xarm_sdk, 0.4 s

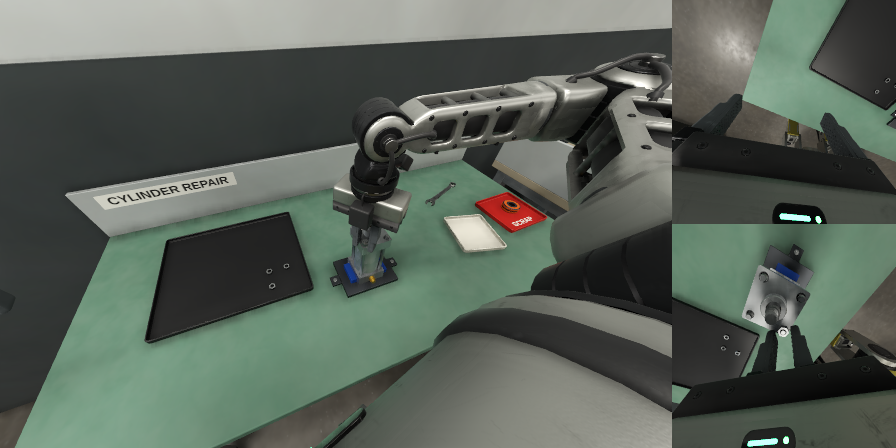R 310 -239 156, 0 0 -100, -89 -46 0, 20. L 395 257 253, 0 0 -100, 0 -100 0, 110. Base. Head -33 45. Camera 108 -44 478, 59 -39 -71, -54 -84 0
right.set_servo_cartesian([310.1, -239.2, 156.4, -179.8, -0.1, -62.3])
right.set_gripper_position(155)
left.set_servo_cartesian([395.0, 256.7, 253.3, 180.0, -0.1, 0.0])
left.set_gripper_position(850)
base.move(0.0, 0.0, 0.0)
head.move(-33.0, 44.9)

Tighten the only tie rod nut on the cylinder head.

right.set_servo_cartesian([308.1, -242.9, 156.2, -179.8, -0.1, -10.1])
left.set_servo_cartesian([394.9, 256.8, 252.8, 180.0, 0.0, 0.0])
head.move(-32.9, 44.9)
